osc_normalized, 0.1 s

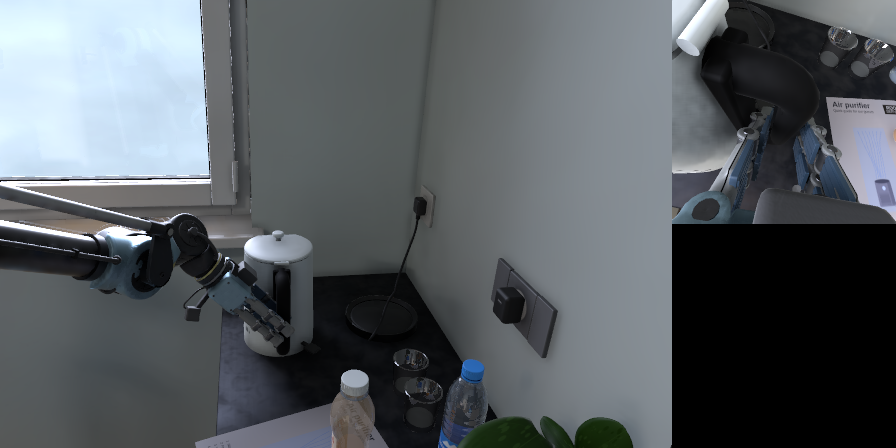R 658 296 114, 67 2 -74, 4 -100 0, 34. Camera 601 -517 671, 18 90 -39, 98 -18 4

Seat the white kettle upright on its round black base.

[0.031, -0.004, 0.001, 0.000, 0.000, 0.000, 0.43]
